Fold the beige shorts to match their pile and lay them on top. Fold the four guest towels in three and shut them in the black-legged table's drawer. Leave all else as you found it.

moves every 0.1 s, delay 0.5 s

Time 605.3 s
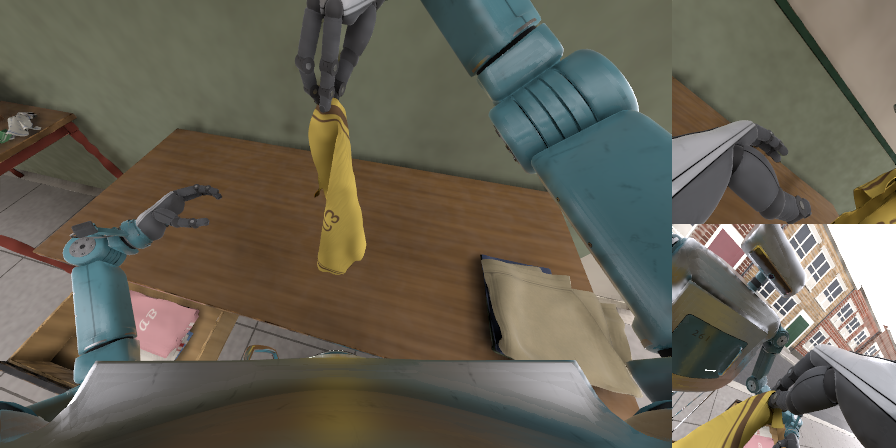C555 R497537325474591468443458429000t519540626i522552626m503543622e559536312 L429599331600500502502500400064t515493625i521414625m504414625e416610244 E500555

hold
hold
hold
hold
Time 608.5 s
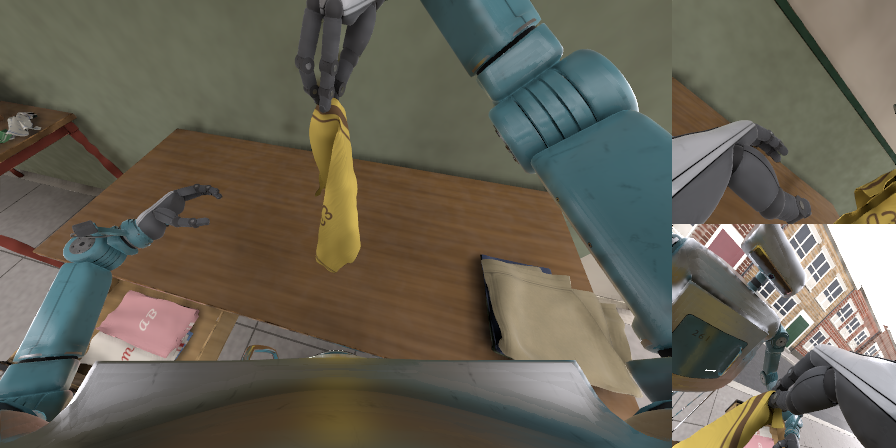C555 R497537325474591468443458429000t519540626i522552626m503543622e559536312 L430599332600500502502500400064t515493625i521414625m504414625e394598236 E500555

R501500506500505500500 L516493499500493500500t500497500i500502500m500503500
R502500508500506500500 L520493499500492500500t500500499i500502499
R502500509500507500500 L523491499500492500500t500491499i500507499m500504499
R501501509500507500500 L525490499500491500500t500499500i500501500m500501500
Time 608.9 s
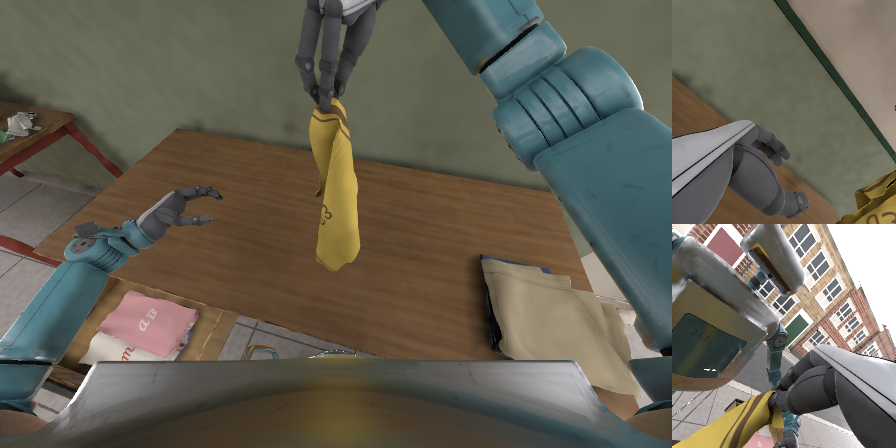C555 R497537326473591468442458430000t519540626i522552626m503543622e560535312 L431598332600501504504500400043t515483625i521425626m505425626e390595234 E500555

R501501510500508500500 L527489499500489500500t500493499i500503499m500502499
R502500511500509500500 L528488499500489499500t500502500i500496500m500498500
R502500511500509501500 L530487499500489499500
R502500511500509501500 L531486499501489499500i500497501e465465524
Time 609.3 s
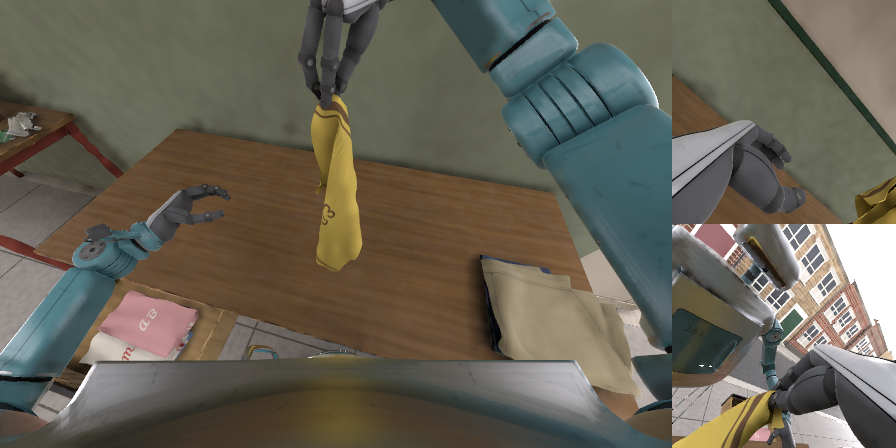C555 R497538329471591470436458435000t519540626i522552626m503543622e563535312 L439595332599501515515500401036t515480624i521429625m505428625e391596229 E500555

R502500511500509500500 L530486499501488499500e466461537
R502500511500508500500 L527488499500488500500e482475538
R501500510500508500500 L525491499499488501500e499496529
R502500510500508500500 L525491499499489501500e511512522
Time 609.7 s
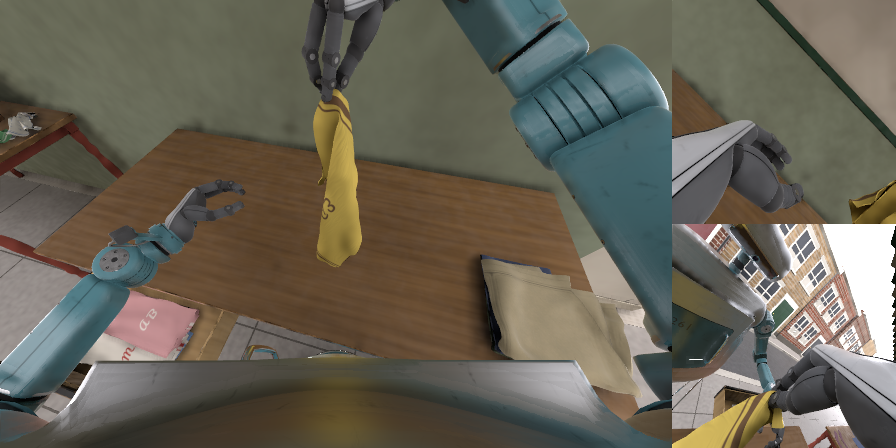C555 R498538334467591474429458444000t519540626i522552626m503543622e565535312 L451590332595500530530500405034t515477624i521429625m505428625e387592228 E500555

R501500509500507500500 L525491499500491500500e518520517
R501500508500507500500 L523492499500492500500
R501500507500506500500 L519493500500493500500
R501500506500505500500 L516493500500494500500
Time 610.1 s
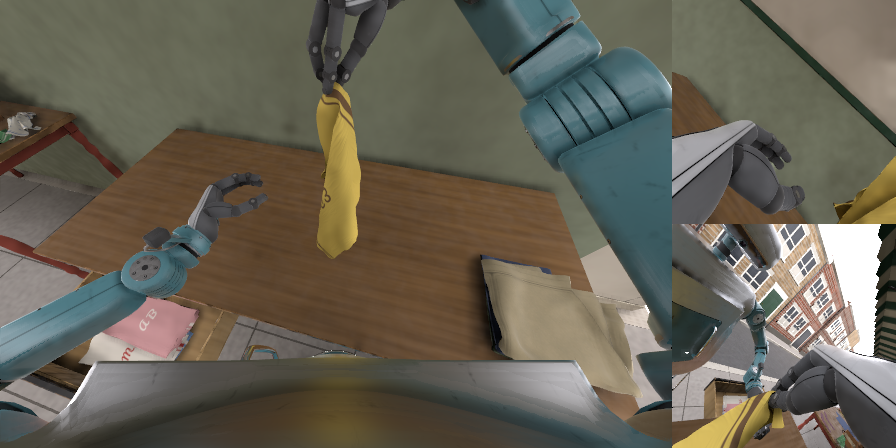C555 R498538338464591478423458453000t519540626i522552626m503543622e568536312 L463585332589500546546500411036t515479624i521428625m505427625e379582242 E500555

R501500504500503500500 L511495500500496500500
R500500502500502500500 L507497499500498500500
L504499499500499500500
hold
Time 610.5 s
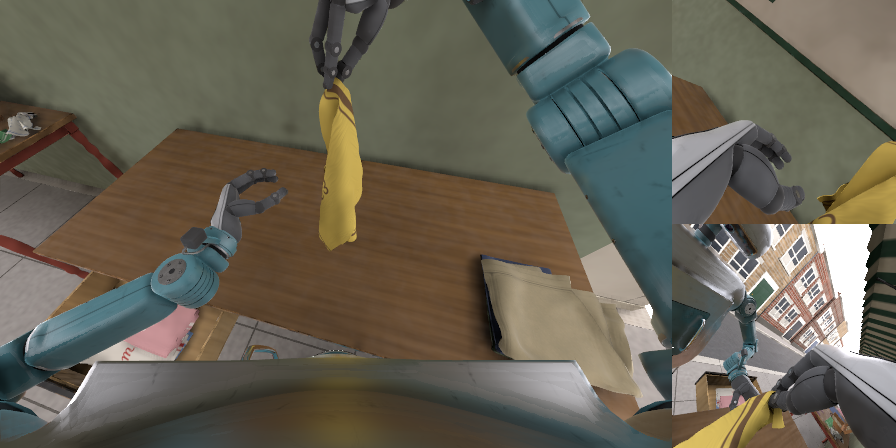C555 R499538342462591482418458461000t519540626i522552626m503543622e570536311 L472581332582500557557500418036t515479624i521428625m505427625e386590248 E500555

R500500500
hold
hold
hold
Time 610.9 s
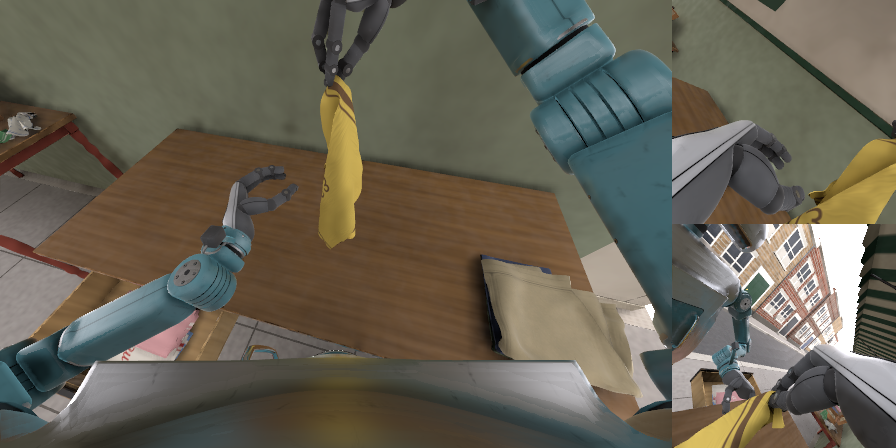C555 R499538343461591483417458463000t519541626i522552626m503543622e571536311 L475580332580500560560500420036t515479624i521428625m505427625e391594250 E500555

hold
hold
hold
hold
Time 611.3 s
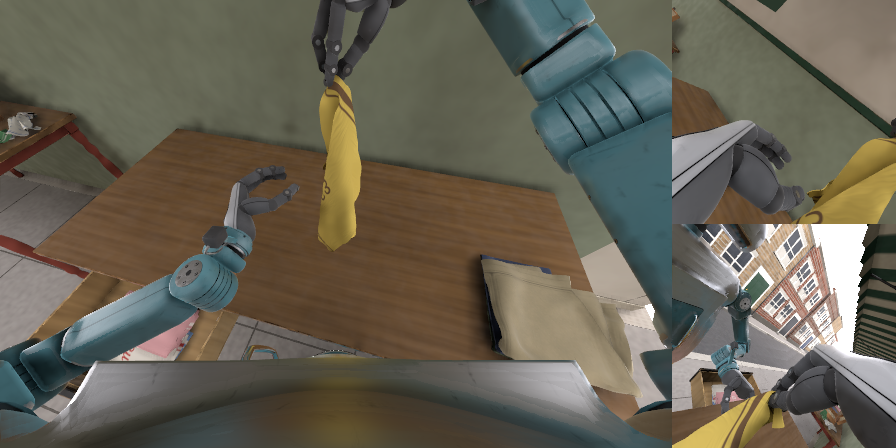C555 R499538343461591483417458463000t519541626i522552626m503543622e571536311 L475580332580500560560500420036t515479624i521428625m505427625e391594250 E500555

hold
hold
hold
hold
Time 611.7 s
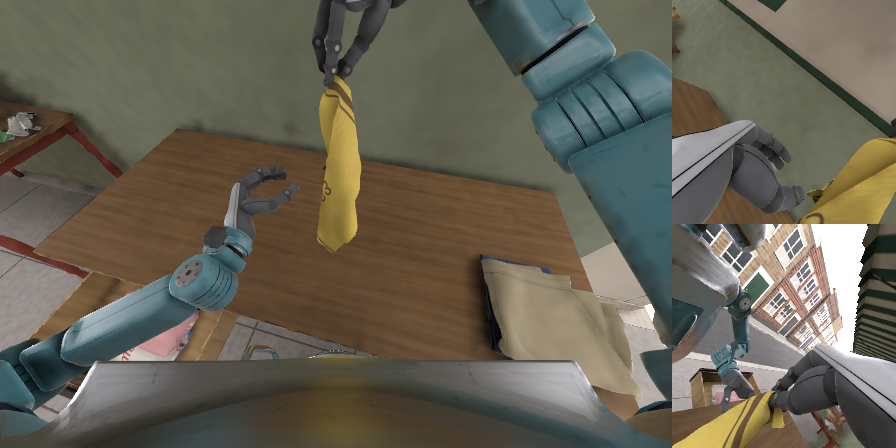C555 R499538343461591483417458463000t519541626i522552626m503543622e571536311 L475580332580500560560500420036t515479624i521428625m505427625e391594250 E500555

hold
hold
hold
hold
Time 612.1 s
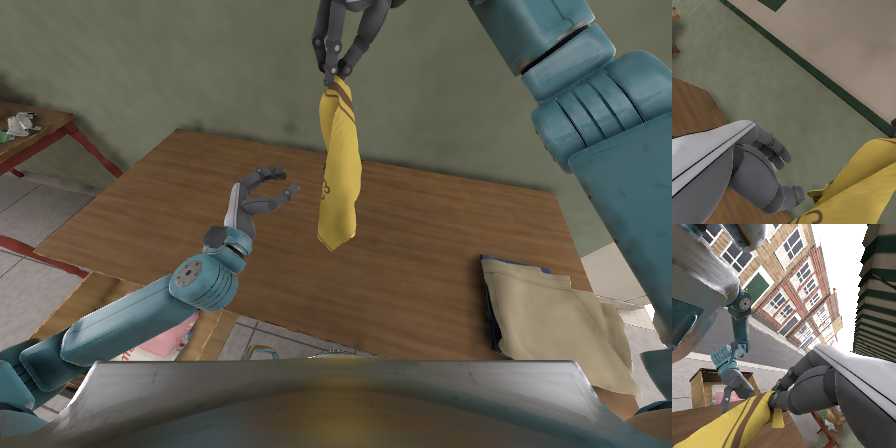C555 R499538343461591483417458463000t519541626i522552626m503543622e571536311 L475580332580500560560500420036t515479624i521428625m505427625e391594250 E500555

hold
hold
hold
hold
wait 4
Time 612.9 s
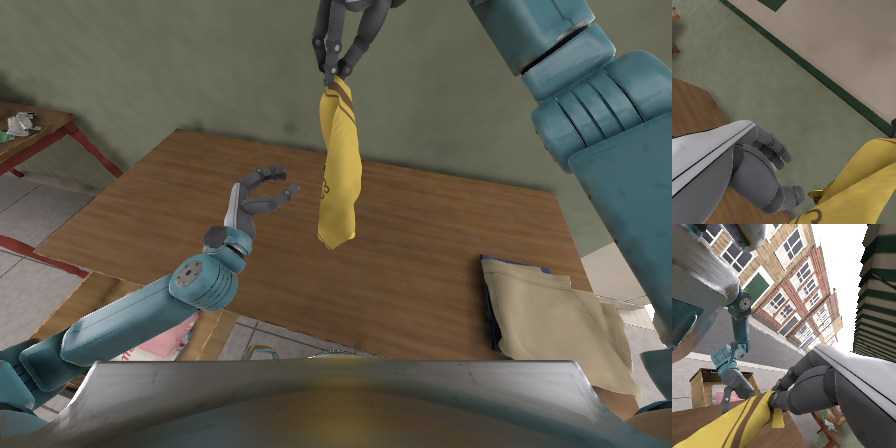C555 R499538343461591483417458463000t519541626i522552626m503543622e571536311 L475580332580500560560500420036t515479624i521428625m505427625e391594250 E500555

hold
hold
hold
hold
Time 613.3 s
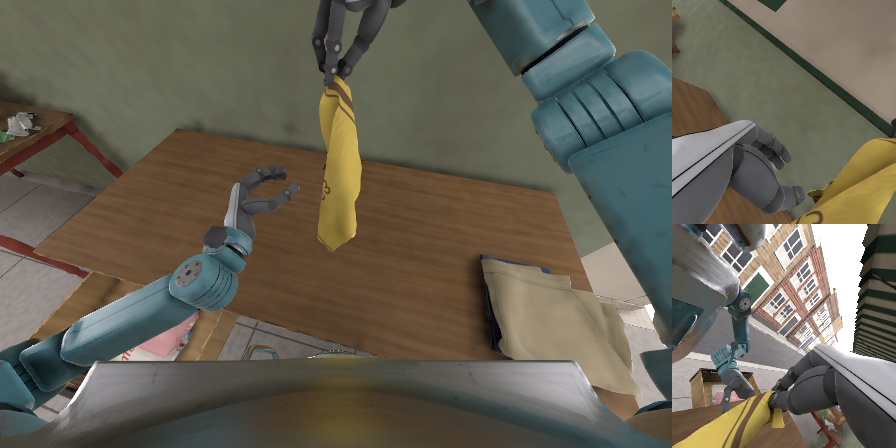C555 R499538343461591483417458463000t519541626i522552626m503543622e571536311 L475580332580500560560500420036t515479624i521428625m505427625e391594250 E500555

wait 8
L502500504
L505500507500501500500
L509501512
L511502517500502500500
L513503520500503500500
L514503521500503500500
L514502520500502500500
L513502518500502500500
L510502513500502500500
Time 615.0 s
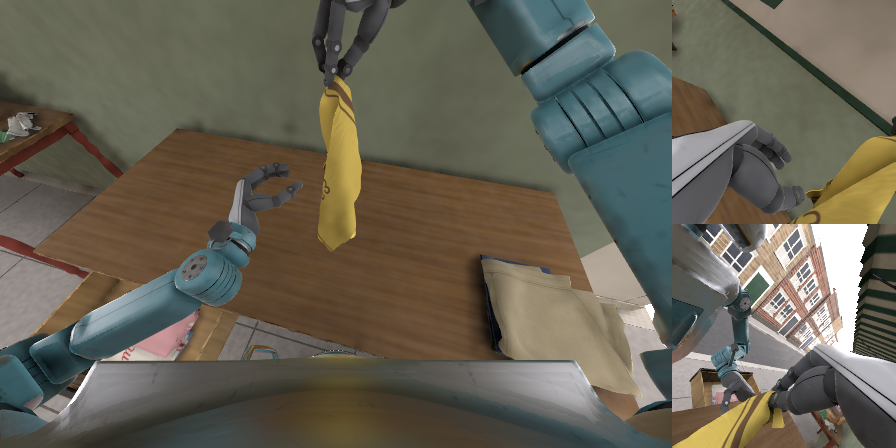C555 R499538343461591483417458463000t519541626i522552626m503543622e571536311 L478580336581500559559500419036t515479624i521428625m505427625e394596254 E500555

L507501509
hold
hold
L500500500
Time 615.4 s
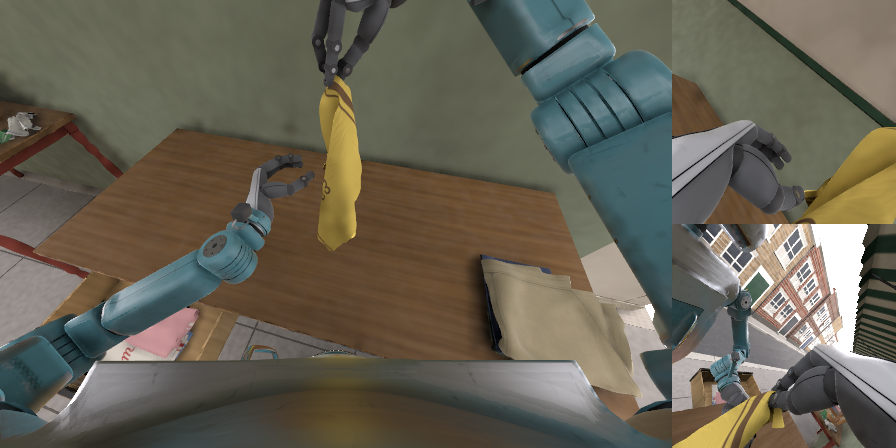C555 R499538343461591483417458463000t519541626i522552626m503543622e571536311 L484581345583500556556500417036t515479624i521428625m505427625e400597261 E500555

hold
hold
hold
hold
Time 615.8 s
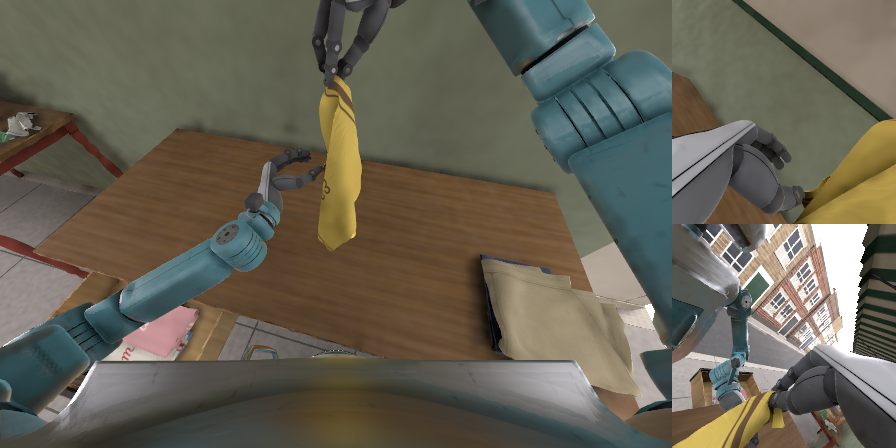C555 R499538343461591483417458463000t519541626i522552626m503543622e571536311 L486582348584500555555500416036t515479624i521428625m505427625e401597263 E500555

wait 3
L501500501
L502500502
L504500503
L505501504
L507501505
L508500505
L508500505499501500500
L508501505
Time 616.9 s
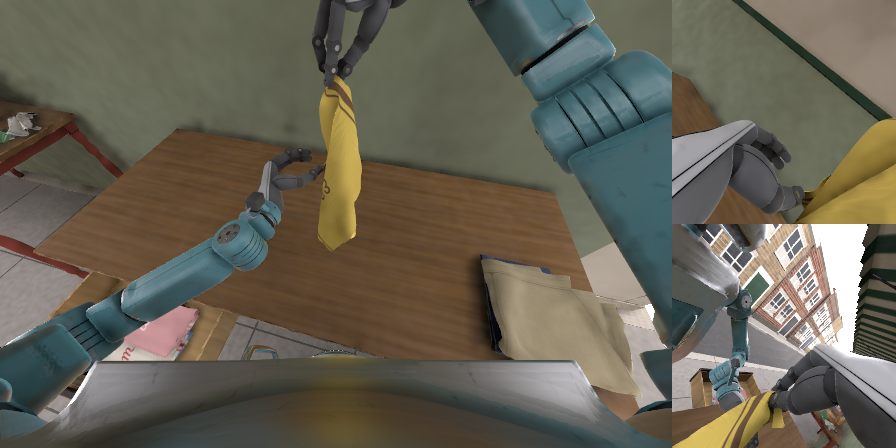C555 R499538343461591483417458463000t519541626i522552626m503543622e571536311 L487582349584500555555500416036t515479624i521428625m505427625e402597264 E500555

L507501505
L507500505
L505500504
L503500502
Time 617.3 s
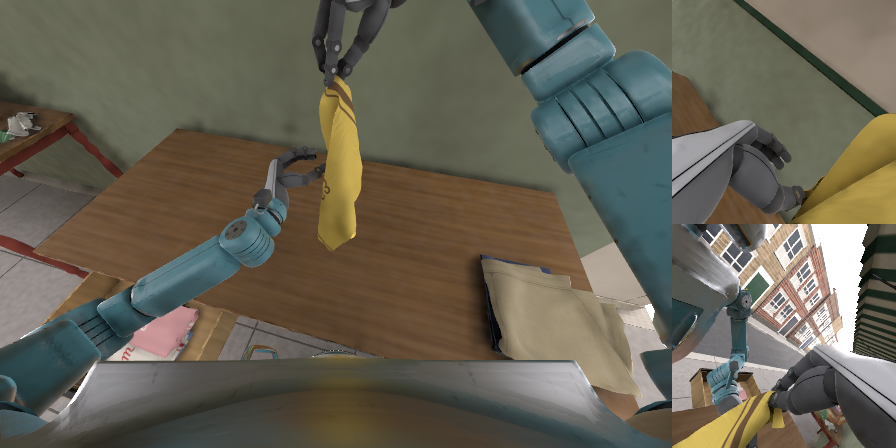C555 R499538343461591483417458463000t519541626i522552626m503543622e571536311 L490582351584500555555500416036t515479624i521428625m505427625e405598266 E500555

hold
hold
hold
hold
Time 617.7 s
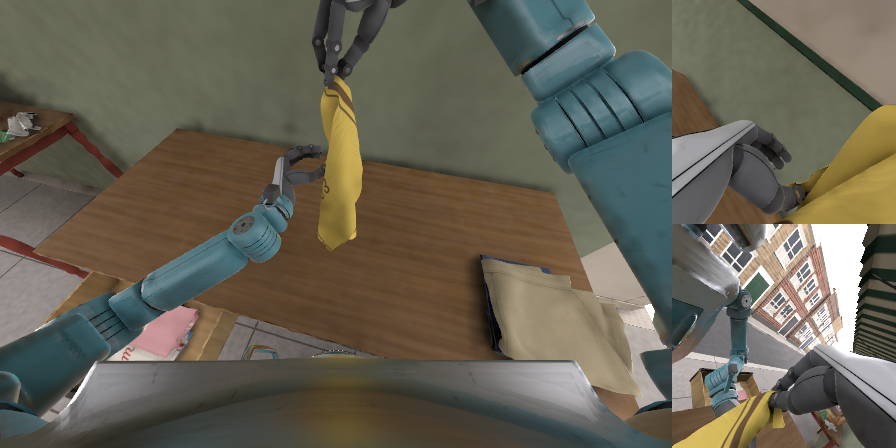C555 R499538343461591483417458463000t519541626i522552626m503543622e571536311 L493582353584500554554499416036t515479624i521428625m505427625e408598269 E500555

hold
hold
hold
hold
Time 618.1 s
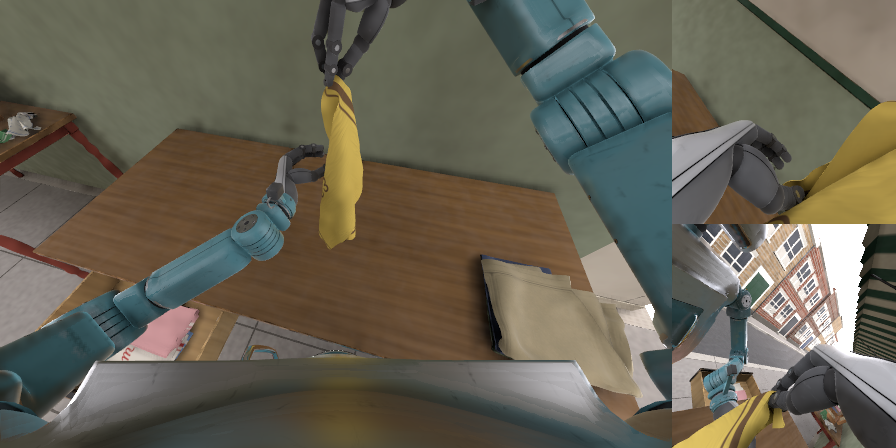C555 R499538343461591483417458463000t519541626i522552626m503543622e571536311 L493582353584500554554499416036t515479624i521428625m505427625e408598269 E500555

hold
hold
hold
hold
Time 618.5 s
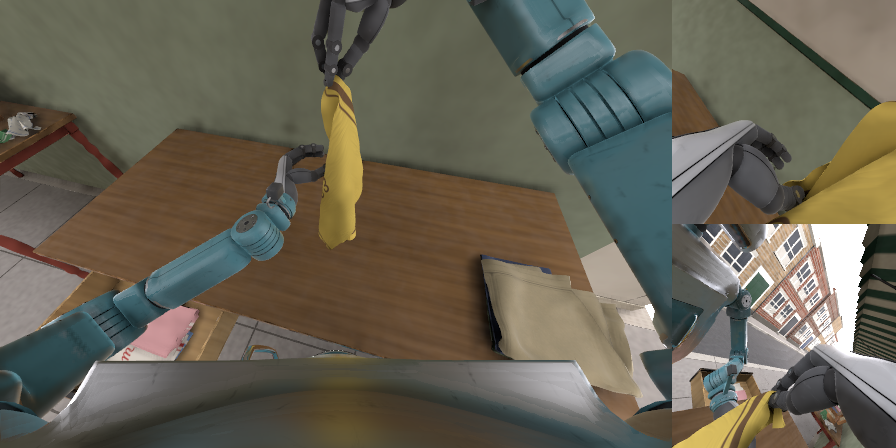C555 R499538343461591483417458463000t519541626i522552626m503543622e571536311 L493582353584500554554499416036t515479624i521428625m505427625e408598269 E500555

hold
L501500500501500501500t500499500i500502500m500501500
L501500499t500496500i500505500m500505500
L502500498i500505500
L502500498t500496500i500505500m500505500
L502500498t500497500i500505500m500505500
L501500498t500497500i500505500m500505500
L501500498t500497500i500506500m500505500
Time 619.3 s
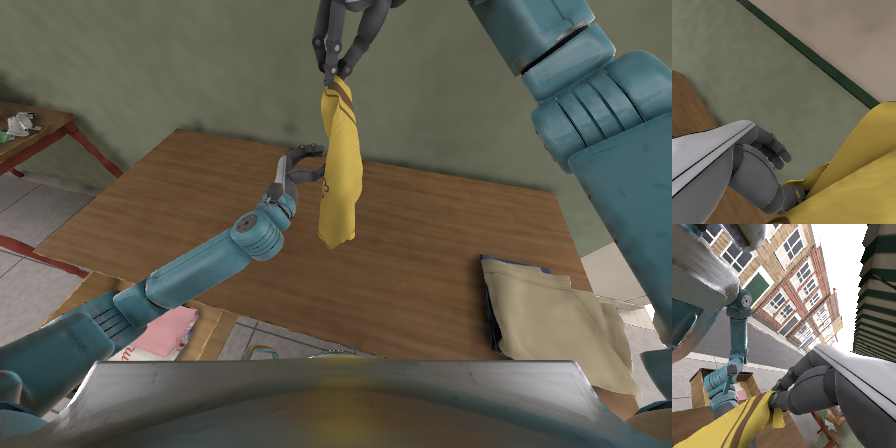C555 R499538343461591483417458463000t519541626i522552626m503543622e571536311 L494582353584500554554500416035t515478624i521429625m505428625e408598269 E500555

L502500498t500497500i500506500m500505500
L502500498t500497500i500506500m500505500
L502500498t500497500i500506500m499505500
L502500498t500496500i500506500m499505500
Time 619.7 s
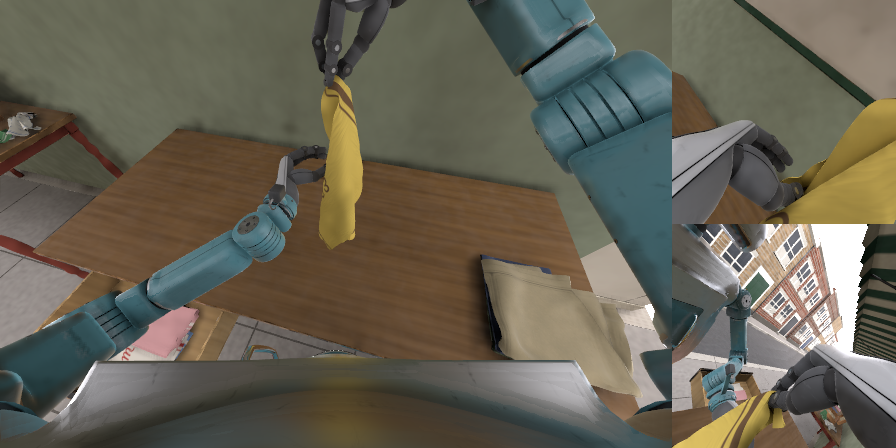C555 R499538343461591483417458463000t519541626i522552626m503543622e571536311 L494582352584500554554501416024t515474624i521435626m505435625e408599269 E500555

L502500498t500496500i500506500m500505500
L501500498t500496500i500506499m500505500
L501500498t499496500i500507498m500505500
Lt499496501m500505500
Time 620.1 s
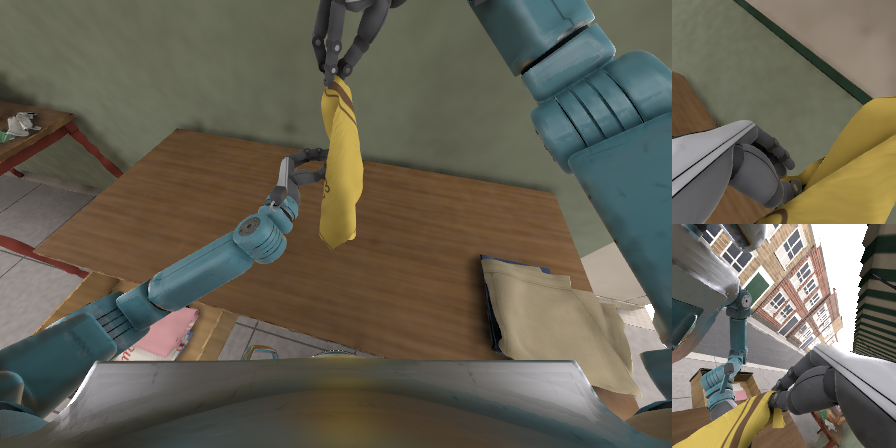C555 R499538343461591483417458463000t519541626i522552626m503543622e571536311 L495582351584500554554501416014t516470624i521442626m505441625e409599268 E500555

Lt500496500m500506500
Lt500494500
Lt500492499
hold
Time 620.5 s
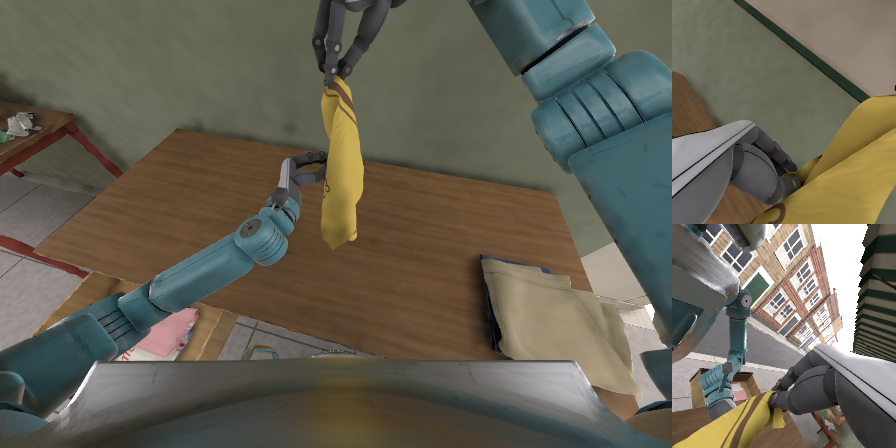C555 R499538343461591483417458463000t519541626i522552626m503543622e571536311 L496582350584500554554501416003t516466624i521450625m504447625e409599268 E500555

Lt501490497i499504499m501503498
Lt503476490i498513494m501508495
Lt505464481i496522488m501513492
Lt505461478i495524487m501514492
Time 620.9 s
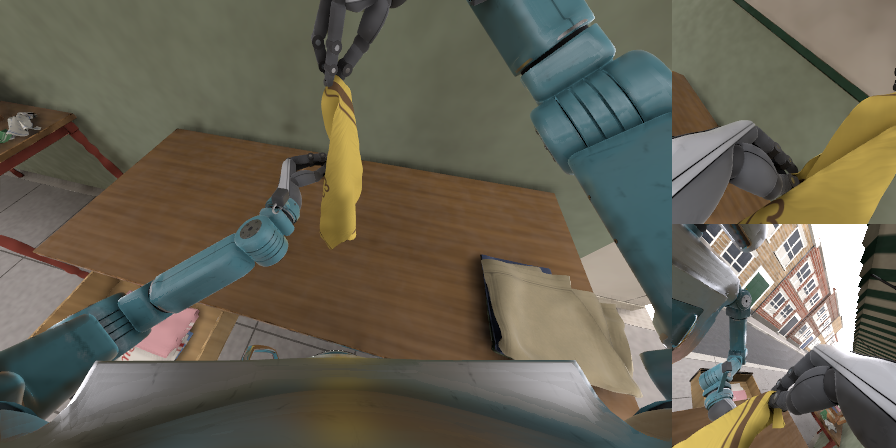C555 R499538343461591483417458463000t519541626i522552626m503543622e571536311 L496582350584500554554501416000t515464625i522451625m504452626e409599268 E500555

Li493522488m501512493
Li495524487
hold
Lt506463479i496525486
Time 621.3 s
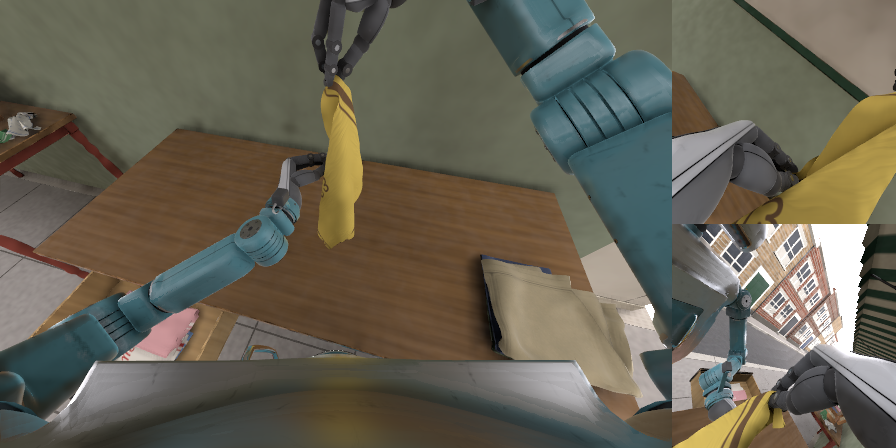C555 R499538343461591483417458463000t519541626i522552626m503543622e571536311 L496582350584500554554501416000t516461625i524452625m504453625e409599268 E500555

hold
hold
L498499500
L495498500
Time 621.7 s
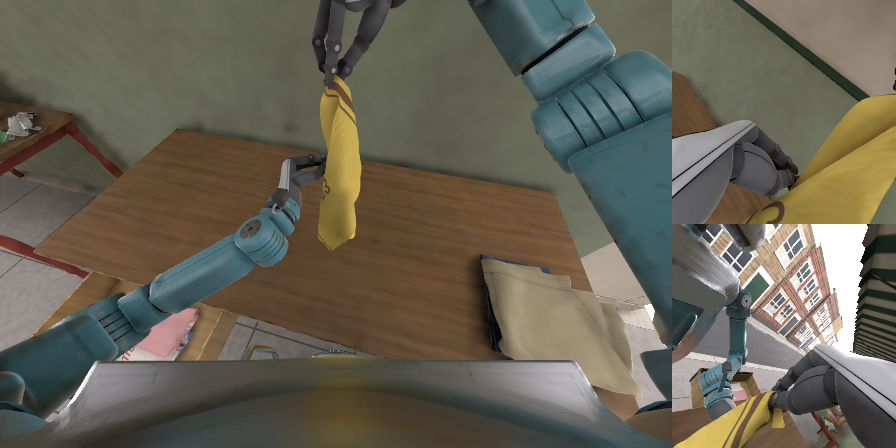C555 R499538343461591483417458463000t519541626i522552626m503543622e571536311 L496582350584501554554501416000t514459624i522452625m505455625e409599268 E500555

L490496501
L487494501
L485493501
L484492501500499499500
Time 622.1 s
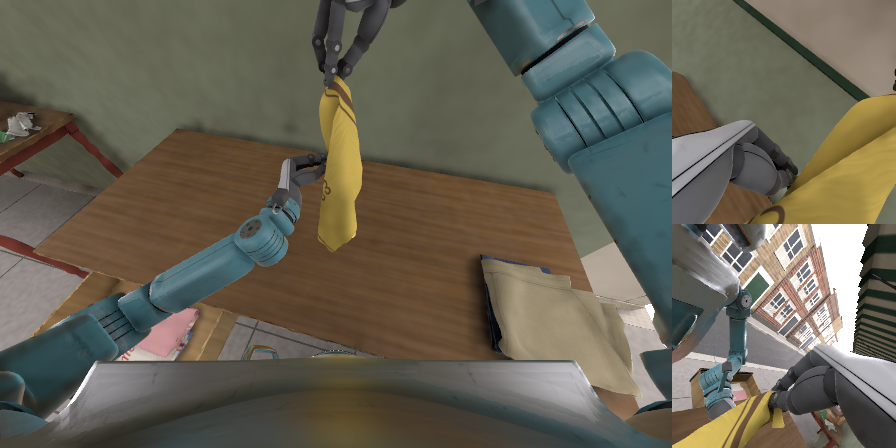C555 R499538343461591483417458463000t519541626i522552626m503543622e571536311 L496582350584500554554501416000t514459624i521452625m505455625e409599268 E500555

L485492500
L486494500
L489495500
L493497501
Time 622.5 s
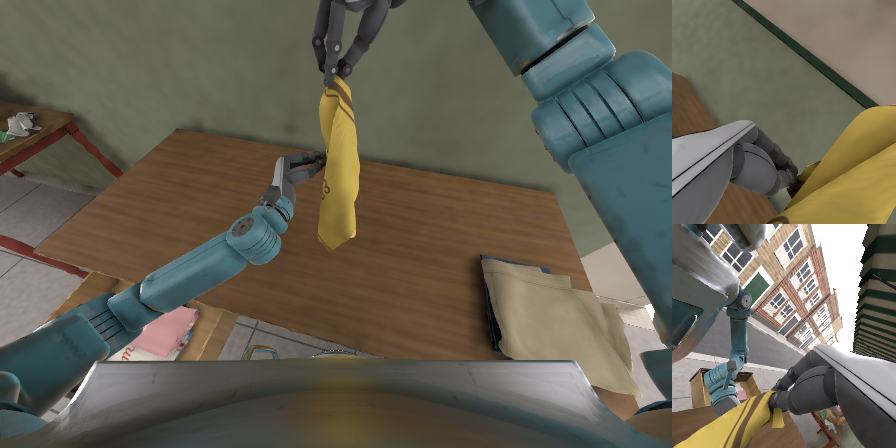C555 R499538343461591483417458463000t519541626i522552626m503543622e571536311 L491580350584501554554500416000t514459624i521452625m505455625e404597268 E500555

L496499501
hold
hold
hold
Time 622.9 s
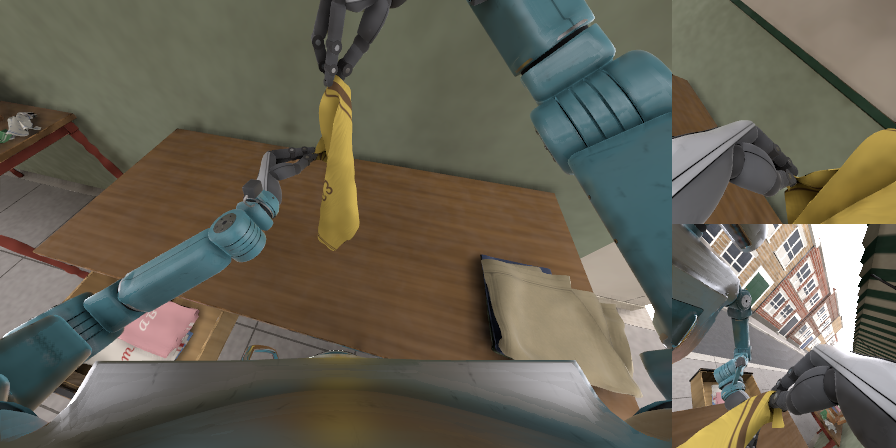C555 R499538343461591483417458463000t519541626i522552626m503543622e571536311 L485577351584500555555500416000t513459624i521453625m504454625e400594267 E500555

hold
hold
hold
hold
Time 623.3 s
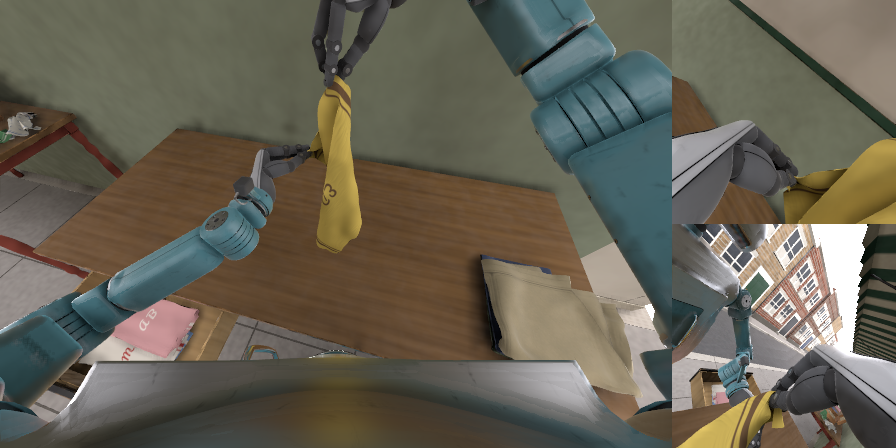C555 R499538343461591483417458463000t519541626i522552626m503543622e571536311 L484577351584500555555500416000t513458624i521453624m504454625e399594266 E500555

hold
R503502502500506502500 L497500500500504499500
R505503503500513504500 L493499500500508499500
R507504503500516505500e532515494 L491499500500510499500
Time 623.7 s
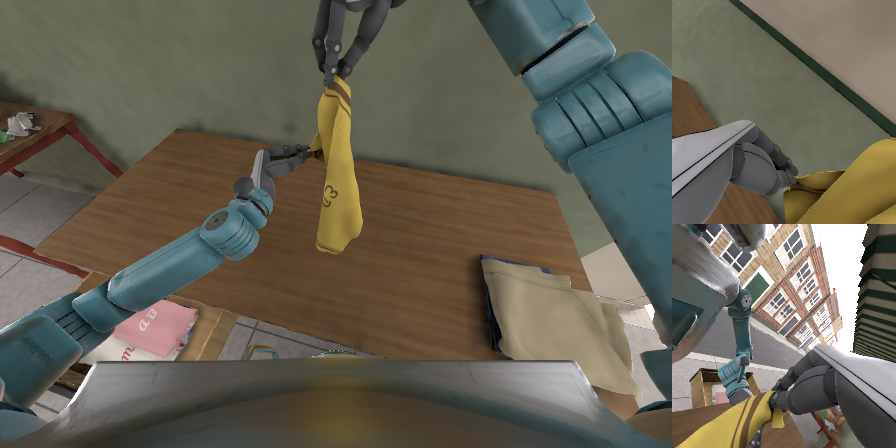C555 R499538343461591483417458463000t519541626i522552626m503543622e571536311 L484577351584500555555500416000t513458624i521453624m504454625e399594266 E500555

R506504503500515505500e530513492 L492499500501510499500
R505505503501515505500 L491500500501510498500
R505505504501515505500 L491500500500510498500e485485499
R506504503500515505500 L492500500500509498500e485482501
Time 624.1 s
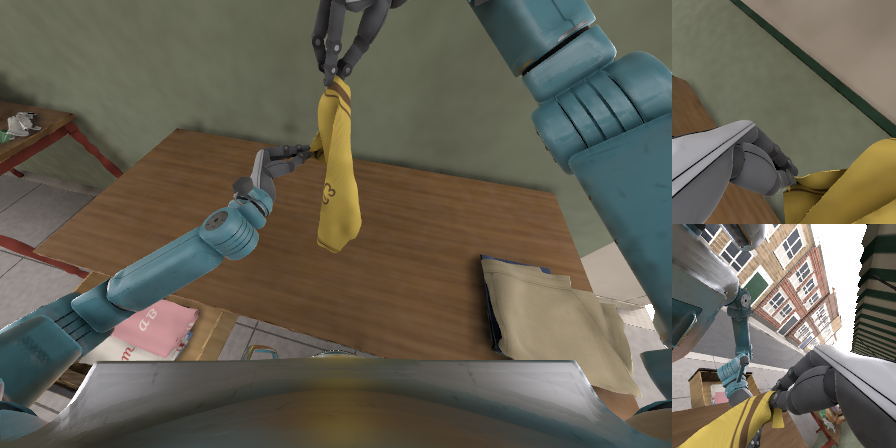C555 R499538344459590485416456468000t519541626i522552626m503543622e576539311 L483577351586499552552500414000t513458624i521453624m504454625e396592266 E500555

R506504503500515505500 L492499500500509499500e487485500
R506504503500515505500 L492500500500510499500e491490498
R505505503501515505500 L492500500501510499500e494494498
R505505504501515505500 L492499501501509498500e497498497
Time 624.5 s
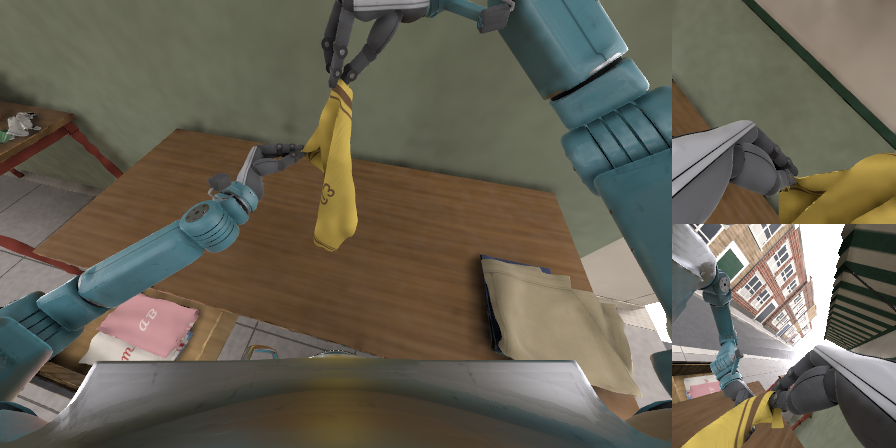C555 R501540345451587496414451487000t519541626i522552626m503543622e588545307 L480576350592497539539499408000t513458624i521453624m504453626e389586264 E500555

R505505504500515505500 L492500501500509498500
R506504503500516505500 L492500501500510499500
R505504503501516504500 L492500500501510499500
R505504503501515504500 L492499500501509498500
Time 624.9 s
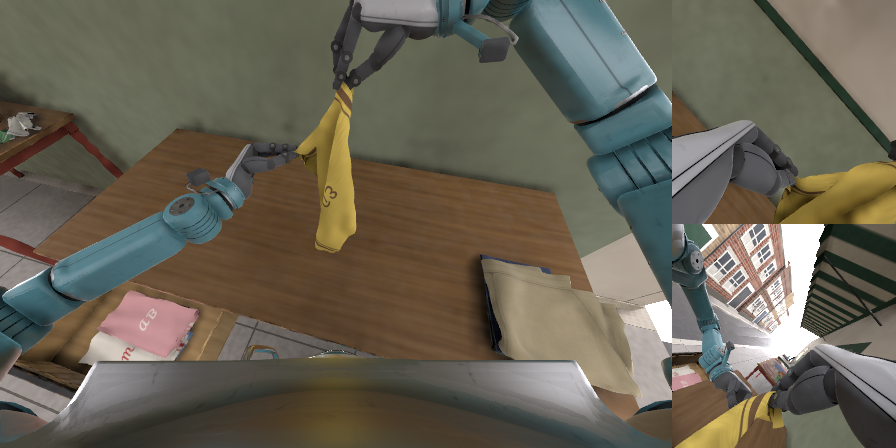C555 R503542347445583508417445506000t519541626i522552626m503544622e598549302 L476576349597495525525499403000t513458624i521453624m504454625e385582264 E500555

R505504503500515505500 L492499500500509498500
R505505503500515505500 L492499500500510498500
R504504502501514505500 L493499500501509498500
R502502502501509503500 L496500500501505499500e506506501
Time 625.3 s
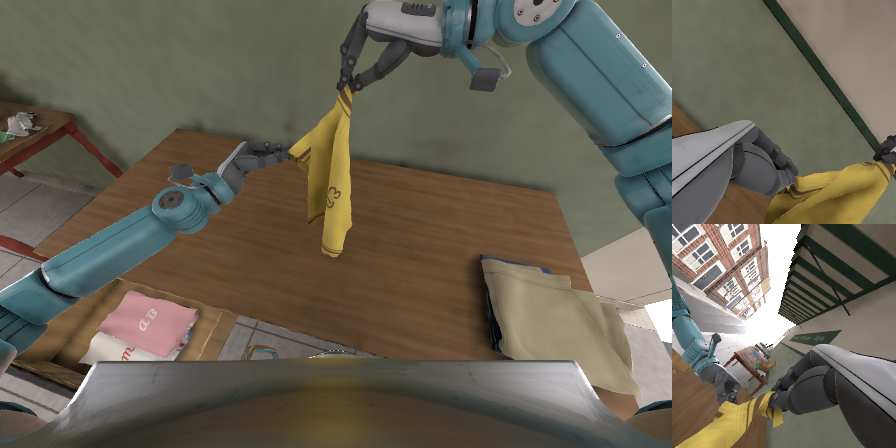C555 R505544349443579522424439524000t519541626i522553626m503544622e605550297 L473576349599493512512499401000t514458624i521453624m504454625e386583262 E500555

R501500501 L499501501500502500500
hold
L500500500
hold
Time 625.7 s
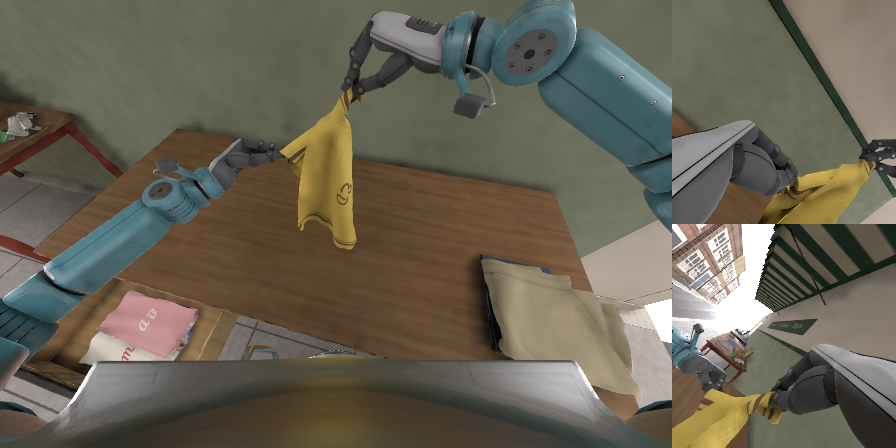C555 R507545351444575534435434538000t519541626i522553626m503544622e610550293 L470575349599490498498500400000t514458624i521453625m504455625e388586262 E500555

hold
hold
hold
hold
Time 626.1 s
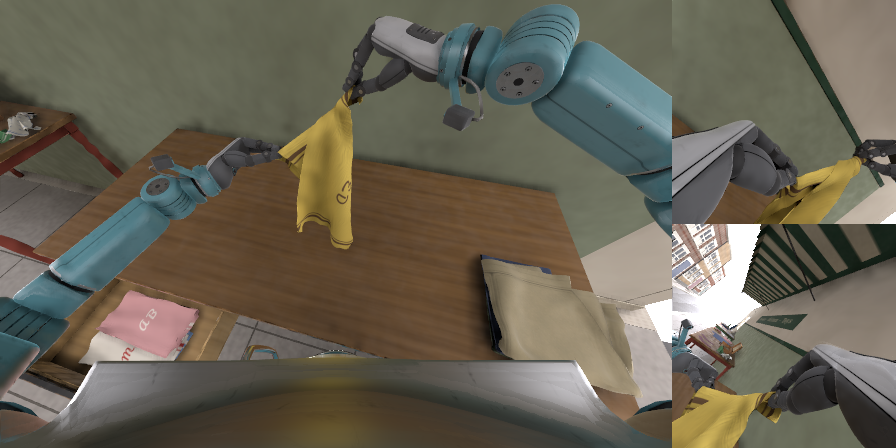C555 R507545351444574538439433541000t518541625i522553626m503544622e610551293 L469576349599489495495500400000t514458624i521453625m504454625e389587262 E500555

hold
hold
hold
hold
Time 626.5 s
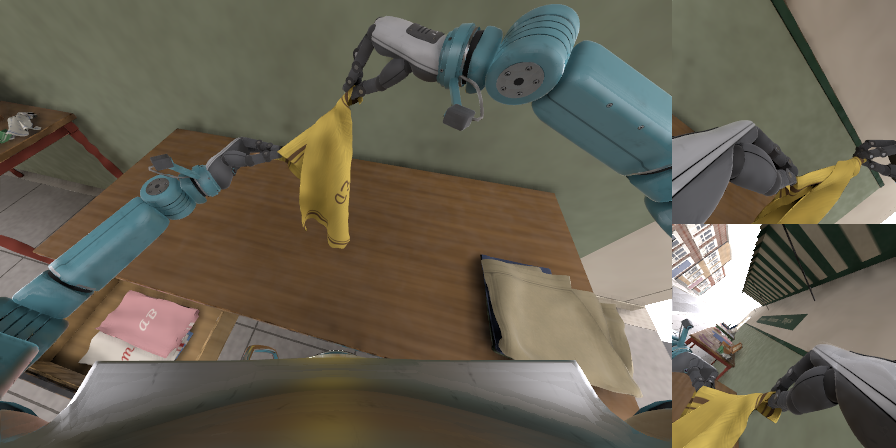C555 R507545351445574538438433541000t518541625i522553626m503544622e610551293 L469575349599490495495500400000t514458624i521453625m504454625e389587262 E500555

hold
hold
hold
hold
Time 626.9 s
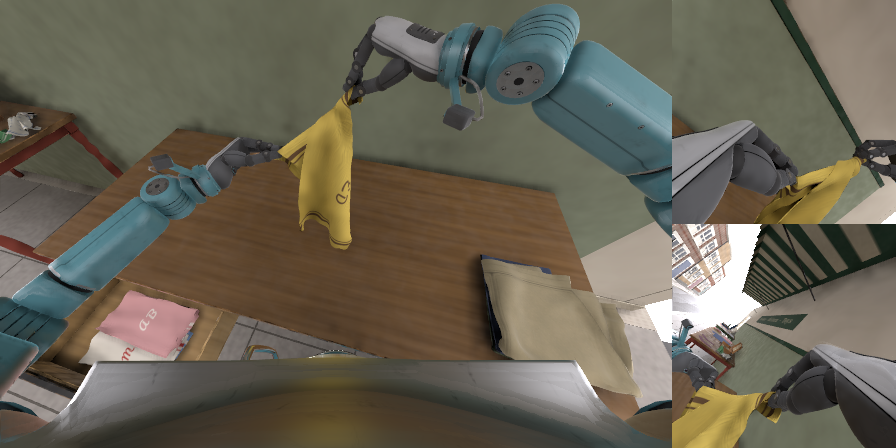C555 R507545351445574538438433541000t518541625i522553626m503544622e610551293 L469575349599490495495500400000t514458624i521453625m504454625e389587262 E500555

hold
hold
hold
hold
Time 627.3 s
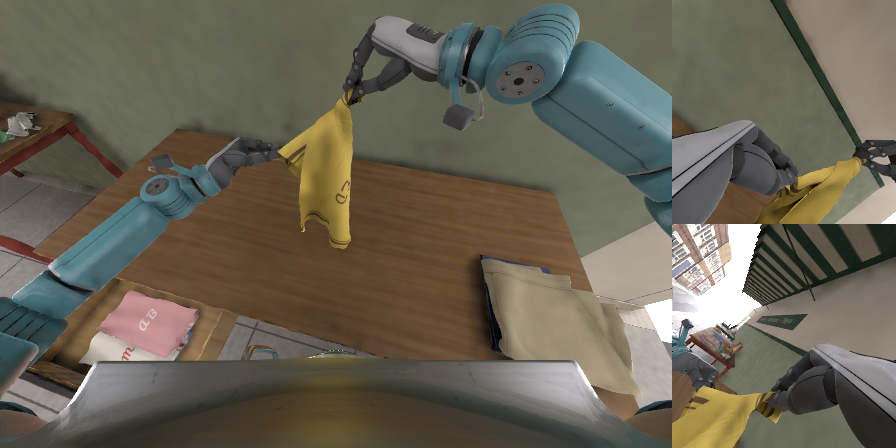C555 R507545351445574538438433541000t518541625i522553626m503544622e610551293 L469575349599490495495500400000t514458624i521453625m504454625e389587262 E500555

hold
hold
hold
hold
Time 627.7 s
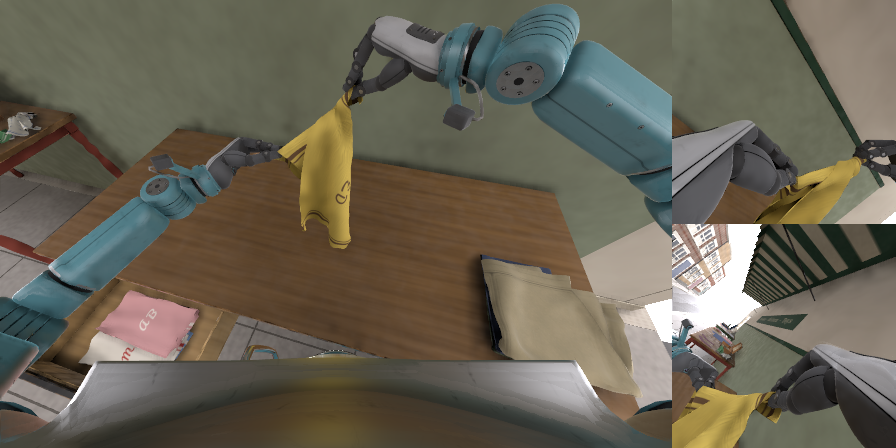C555 R507545351445574538438433541000t518541625i522553626m503544622e610551293 L469575349599490495495500400000t514458624i521453625m504454625e389587262 E500555

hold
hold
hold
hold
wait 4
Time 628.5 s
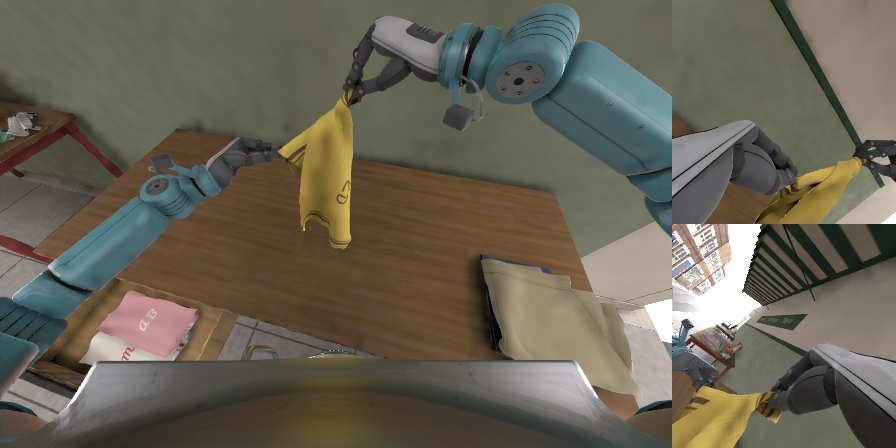C555 R507545351445574538438433541000t518541625i522553626m503544622e610551293 L469575349599490495495500400000t514458624i521453625m504454625e389587262 E500555

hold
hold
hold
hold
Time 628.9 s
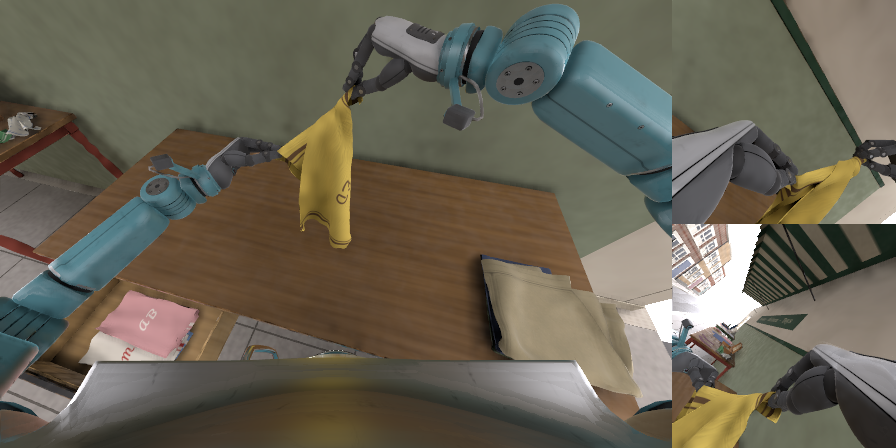C555 R507545351445574538438433541000t518541625i522553626m503544622e610551293 L469575349599490495495500400000t514457624i522452625m504454625e389587262 E500555

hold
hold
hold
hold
Le504505499
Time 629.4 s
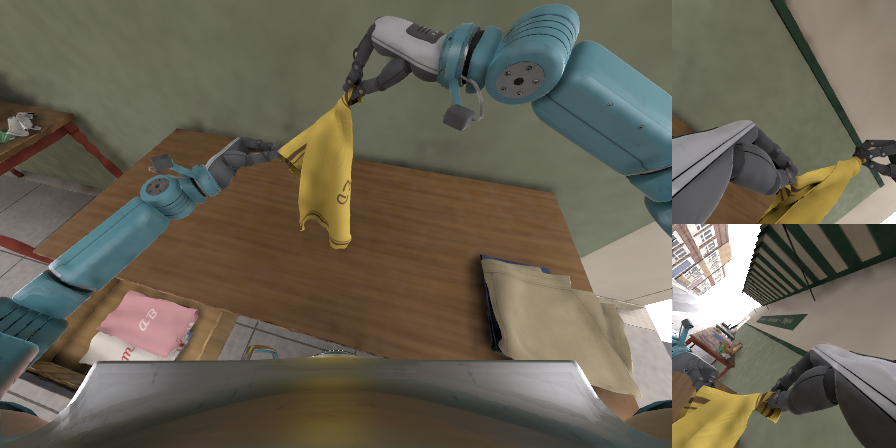C555 R507545351445574538438433541000t518541625i522553626m503544622e610551293 L469575349599490495495500400000t514457624i522452625m504454625e389587262 E500555

Le508510497
Le511513496
Le511513496
R501500500 L500500500500500501500
R501500500501500500500 L500498500501499503500e501501499
R502499499504500500500 L500495500502498505500
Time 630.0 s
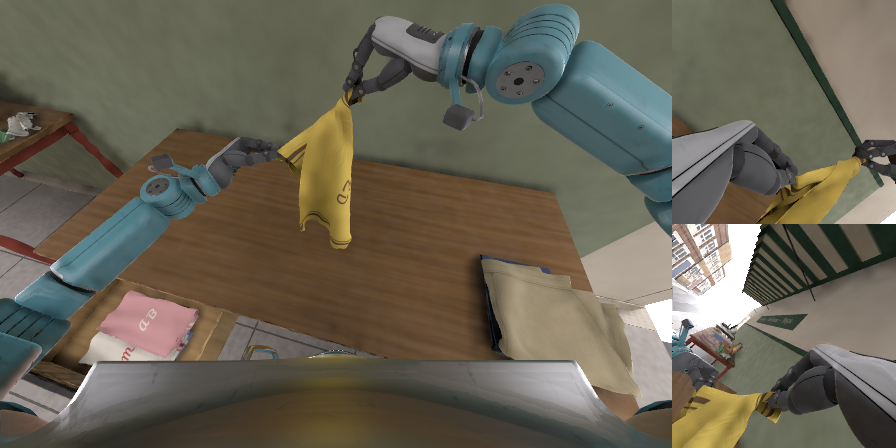C555 R507545351445574538438433541000t518541625i522553626m503544622e610551293 L469575349599490495495500400000t514457624i522452625m504454625e390589262 E500555

R503500498506500500500 L500493499502497508500
R504500498508500500500 L501491499503497511500
R505500498509500500500 L501489499503497513500
R505500498511500500500 L502488499504496515500
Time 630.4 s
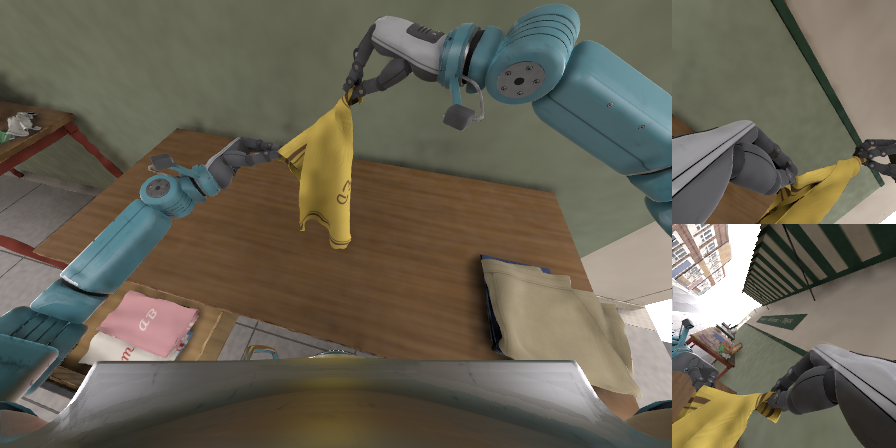C555 R508545351445574538438433541000t518541625i522553626m503544622e610551293 L469575348600492495495500400000t514457624i522452625m504454625e393592261 E500555

R506500497512500500500 L501487499505495517500
R506500497511500500500 L500487498504495515500
R505500498509500500500 L500489498503496512500
R504500499508500500500 L501492499503497511500
